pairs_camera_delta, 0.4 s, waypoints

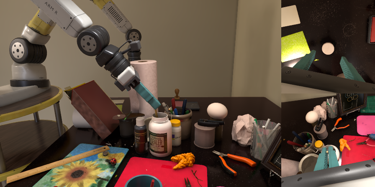R 45 32 633, 68 70 23, 6 26 -96, 6. L -23 -22 1044, 5 96 27, 89 8 -44, 76. Camera 376, -5 -96 -27

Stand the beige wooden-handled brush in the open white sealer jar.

R: position x=+2 y=+13 z=+4 grip=+24 | L: position x=+0 y=+0 z=+0 rotation rx=+0.0 ry=+0.0 rz=+0.1
